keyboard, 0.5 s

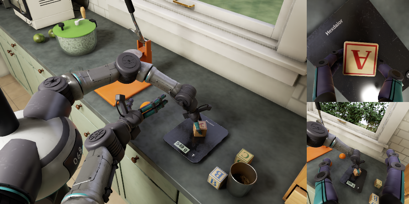R -18 394 445, 45 7 89, 83 -39 -39, 83, tips 0 -50 96, 8 49 97, -8 49 97. L 177 699 636, 39 92 -1, -3 1 -100, 40, tips 0 29 96, 8 -23 97, -8 -23 97. Camera 748, 0 67 75, 100 0 0

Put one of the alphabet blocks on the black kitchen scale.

L> z5 thumb 0 14 1 index 0 -11 1 middle 0 -11 1
